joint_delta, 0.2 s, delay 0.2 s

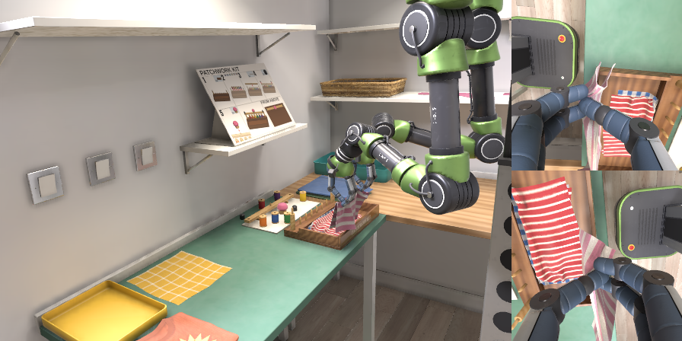R joints -31 -16 126 -20 -74 -150, 380 -87 183, 1 0 -100, -100 0 -1, 0, tips 0 4 140, 12 5 142, -12 5 147. L joints -30 -16 126 -20 -75 -151, 381 85 184, 0 1 -100, 100 0 0, 0, tips 0 -9 138, 12 -17 145, -12 -17 145. Torso joints 735. Base. Camera -185 1253 670, 59 -76 -28, -80 -60 -6

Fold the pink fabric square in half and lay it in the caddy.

R494504497496496504500t500525480i500484491m500469480 L507498501506504495500t500480483i500525488m500525488 B479459499
